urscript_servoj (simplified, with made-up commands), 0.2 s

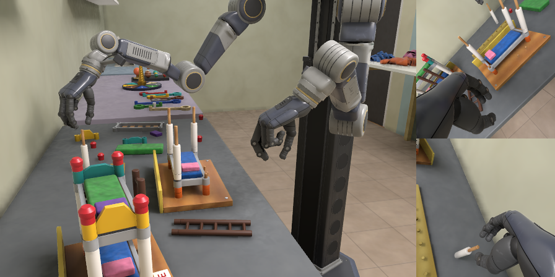R joints 17 47 -14 64 24 -75 -20, 658 -242 154, 1 0 -100, 96 29 1, 28, tips 15 25 124, 24 68 126, 6 69 126, -10 41 66, -21 39 60. L joints 36 -1 -13 124 32 -101 -48, 364 218 132, 0 0 -100, -81 59 0, 25, tips 15 -27 124, 23 -67 126, 7 -67 125, -10 -40 66, -21 -39 59. Torso joints 579. Base. Camera 929 761 426, -55 -78 -32, -82 58 -1
right: servoj([0.3019, 0.8198, -0.2494, 1.1231, 0.4137, -1.3043, -0.3461])
right: rq_move(180)
right: set_thumb([0.015, 0.025, 0.124])
right: set_index([0.024, 0.068, 0.126])
right: set_middle([0.006, 0.069, 0.126])
right: set_ring([-0.010, 0.041, 0.066])
right: set_little([-0.021, 0.039, 0.060])
left: servoj([0.6343, -0.0090, -0.2187, 2.1591, 0.5567, -1.7582, -0.8302])
left: rq_move(188)
left: set_thumb([0.015, -0.027, 0.124])
left: set_index([0.023, -0.067, 0.126])
left: set_middle([0.007, -0.067, 0.125])
left: set_ring([-0.010, -0.040, 0.066])
left: set_little([-0.021, -0.039, 0.059])
set_torso([0.579])
set_base([0.000, 0.000, 0.0000])

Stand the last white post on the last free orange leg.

right: servoj([0.3002, 0.8083, -0.2499, 1.1144, 0.4121, -1.2851, -0.3511])
right: rq_move(179)
right: set_middle([0.006, 0.068, 0.126])
left: set_index([0.024, -0.068, 0.126])
left: set_little([-0.021, -0.040, 0.059])
